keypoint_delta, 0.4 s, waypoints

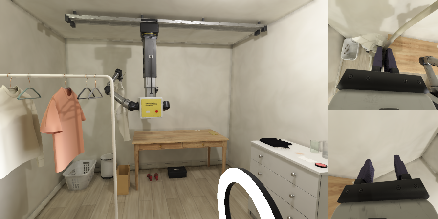R -119 -50 2761, 31 -21 93, 18 -94 -28, 51. L -653 -171 2538, -9 65 76, 99 0 12, 10. Base. Camera 1498, 0 10 99, 100 0 0

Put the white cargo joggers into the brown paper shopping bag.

R500500500 L452641475496511489505510490 B500500500
